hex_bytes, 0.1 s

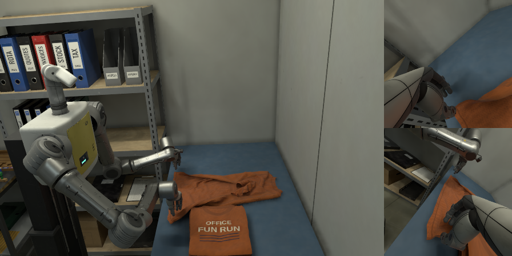R -162 1006 1296, 0 100 0, 15 0 99, 26, tips 15 31 133, 25 72 135, 6 74 135, -11 74 131. L -167 1006 1751, 0 100 0, -20 0 -98, 30, tips 15 -28 134, 25 -74 136, 6 -74 135, -11 -75 131. Base. Camera 1077, -3 40 92, 100 7 0

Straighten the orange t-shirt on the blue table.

8008008688097FE803B478008008008008008008008008008008008007FB7FF86B800800800B57800800800800800800800800800800800800800800800
